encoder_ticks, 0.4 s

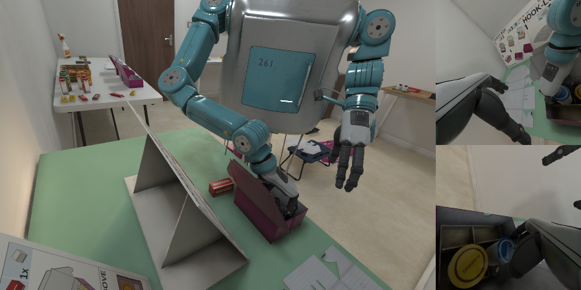R joints 50 13 -76 80 56 -48 -26, 422 59 56, 12 -2 -99, 10 100 -1, 40, tips 15 9 124, 15 84 125, 7 44 74. L joints 12 15 -23 137 1 -100 21, 401 165 212, 9 5 -99, -99 11 -8, 96, tips 15 12 123, 21 -106 124, 4 -106 125. Torso joints 401. Base. Camera 823 -45 465, -85 -15 -51, -23 97 10
2613,2195,1180,2962,2688,1496,1747,40,15,9,124,15,84,125,7,44,74,2189,2220,1789,3606,2056,907,2282,96,15,12,123,21,-106,124,4,-106,125,401,0,0,2048

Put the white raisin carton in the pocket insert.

2635,2212,1196,3032,2678,1444,1802,40,15,9,124,15,83,125,7,44,74,2189,2220,1789,3606,2056,907,2282,96,15,12,123,21,-106,124,4,-106,125,401,0,0,2048
